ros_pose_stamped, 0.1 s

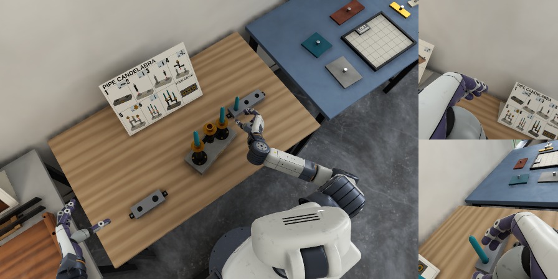R 526 -301 219, 81 11 -57, 14 -99 0, 40, tips 15 20 124, 23 75 126, 7 74 125, -10 40 66, -21 40 59. L 457 342 532, 39 -76 -52, -89 -45 0, 96, tips 15 12 123, 21 -106 124, 4 -106 125, -13 -107 122, -28 -104 102. Base. Camera 147 131 1435, 29 -20 -93, -60 -80 -2
right_pose: {position: {x: 0.5258, y: -0.3012, z: 0.2187}, orientation: {x: -0.885, y: -0.061, z: -0.461, w: 0.032}}
right_gripper: {position: 0.0395}
right_thumb: {thumb_x: 0.0152, thumb_y: 0.0198, thumb_z: 0.1242}
right_index: {index_x: 0.0234, index_y: 0.0746, index_z: 0.1256}
right_middle: {middle_x: 0.0067, middle_y: 0.0740, middle_z: 0.1255}
right_ring: {ring_x: -0.0098, ring_y: 0.0404, ring_z: 0.0658}
right_little: {little_x: -0.0213, little_y: 0.0398, little_z: 0.0588}
left_pose: {position: {x: 0.4574, y: 0.3417, z: 0.5319}, orientation: {x: 0.744, y: -0.456, z: 0.416, w: 0.255}}
left_gripper: {position: 0.0960}
left_thumb: {thumb_x: 0.0150, thumb_y: 0.0120, thumb_z: 0.1231}
left_index: {index_x: 0.0211, index_y: -0.1057, index_z: 0.1242}
left_middle: {middle_x: 0.0040, middle_y: -0.1062, middle_z: 0.1253}
left_ring: {ring_x: -0.0126, ring_y: -0.1069, ring_z: 0.1215}
left_little: {little_x: -0.0281, little_y: -0.1044, little_z: 0.1022}
base: {forward: 0.0000, left: 0.0000, turn_left: 0.000}

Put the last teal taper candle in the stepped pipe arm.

right_pose: {position: {x: 0.5460, y: -0.3374, z: 0.1724}, orientation: {x: -0.890, y: -0.028, z: -0.454, w: 0.015}}
right_gripper: {position: 0.0398}
right_thumb: {thumb_x: 0.0153, thumb_y: 0.0196, thumb_z: 0.1243}
right_index: {index_x: 0.0234, index_y: 0.0747, index_z: 0.1256}
right_middle: {middle_x: 0.0067, middle_y: 0.0741, middle_z: 0.1254}
right_ring: {ring_x: -0.0098, ring_y: 0.0404, ring_z: 0.0655}
right_little: {little_x: -0.0214, little_y: 0.0388, little_z: 0.0597}
left_pose: {position: {x: 0.4589, y: 0.3422, z: 0.5310}, orientation: {x: 0.744, y: -0.456, z: 0.416, w: 0.255}}
base: {forward: 0.0000, left: 0.0002, turn_left: 0.000}
